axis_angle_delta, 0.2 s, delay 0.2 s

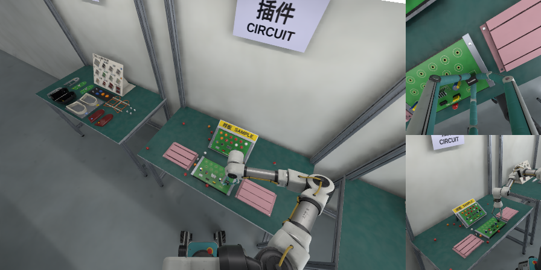R 459 -167 811, -7 3 -100, -100 -2 7, 16, tips 0 -14 198, 11 7 198, -14 8 199. Base. Camera 77 -7 1880, 58 1 -81, 0 -100 0

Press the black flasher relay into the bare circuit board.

position: -0.1 0.0 -0.5; rotation: 0.04 -1.00 -0.01 2.7; gripper: 1.5; thumb: 0.0 2.2 -0.8; index: -2.3 -1.4 -1.0; middle: 2.9 -2.1 -1.6
base: 0.0 0.0 0.0
